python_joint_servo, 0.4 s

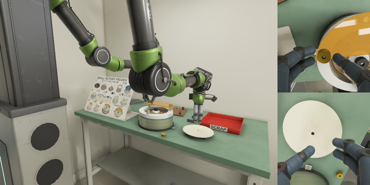R joints 10 5 87 22 -58 145, 559 -266 99, 0 0 -100, -94 -33 0, 31, tips 0 -25 145, 12 24 147, -12 24 147. L joints -10 31 56 36 -91 83, 629 71 136, 2 6 -100, -27 -96 -6, 30, tips 0 25 145, 12 -22 146, -12 -23 146. Torso joints 826. Base. Camera -274 -501 409, 79 58 -20, 59 -81 -1
right.servo_j([0.167, 0.088, 1.522, 0.376, -1.004, 2.538])
right.gripper.move(0.031)
right.move_thumb(0.000, -0.025, 0.145)
right.move_index(0.012, 0.024, 0.147)
right.move_middle(-0.012, 0.024, 0.147)
left.servo_j([-0.168, 0.549, 0.977, 0.631, -1.591, 1.455])
left.gripper.move(0.030)
left.move_thumb(0.000, 0.025, 0.145)
left.move_index(0.012, -0.022, 0.146)
left.move_middle(-0.012, -0.023, 0.146)
torso.move(0.826)
base.move(0.000, 0.000, 0.000)

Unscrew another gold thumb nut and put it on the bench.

right.servo_j([0.167, 0.087, 1.523, 0.376, -1.005, 2.538])
right.move_thumb(0.000, -0.024, 0.145)
left.servo_j([-0.219, 0.787, 0.552, 0.296, -1.915, 0.495])
left.move_index(0.012, -0.023, 0.146)
